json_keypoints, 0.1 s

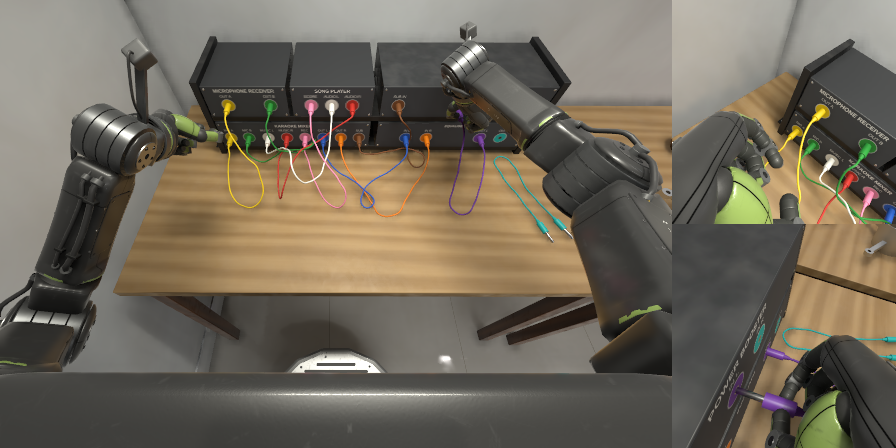R 695 -310 163, 42 13 -90, -4 -99 -17, 1, tips 18 34 107, 19 55 108, 7 45 62, -10 44 55, -22 42 50. L 526 238 268, 54 -52 -66, -56 -81 18, 15, tips 17 -26 107, 17 -68 108, 6 -44 74, -10 -40 66, -21 -39 59. Base. Head 0 58. Camera 92 0 639, 52 0 -85, 0 -100 0
{"right": {"points": [644.5, -325.8, 270.4, 695.0, -299.3, 164.3, 694.2, -320.3, 160.8], "thumb": [18.0, 33.6, 106.7], "index": [18.6, 54.9, 108.3], "middle": [6.6, 44.9, 61.5], "ring": [-9.8, 43.6, 55.4], "little": [-21.8, 42.1, 50.4]}, "left": {"points": [461.1, 301.0, 346.7, 516.2, 224.3, 270.7, 535.9, 252.5, 264.5], "thumb": [17.3, -26.0, 106.7], "index": [17.2, -67.8, 108.0], "middle": [6.0, -43.9, 73.9], "ring": [-10.0, -40.1, 65.8], "little": [-21.1, -39.4, 59.2]}, "base": [0.0, 0.0, 0.000], "head": [0.002, 1.017]}

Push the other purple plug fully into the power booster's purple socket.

{"right": {"points": [654.1, -325.6, 270.1, 704.5, -299.7, 163.9, 703.6, -319.6, 160.6], "thumb": [18.9, 47.8, 98.6], "index": [22.7, 37.8, 96.2], "middle": [6.6, 44.9, 61.4], "ring": [-9.9, 43.7, 55.3], "little": [-21.4, 42.1, 50.5]}, "left": {"points": [461.0, 301.1, 346.8, 516.1, 224.5, 270.7, 535.8, 252.6, 264.6], "thumb": [16.8, -25.5, 106.7], "index": [17.4, -68.2, 108.1], "middle": [6.0, -44.0, 74.1], "ring": [-10.0, -40.4, 65.8], "little": [-21.5, -39.3, 59.0]}}
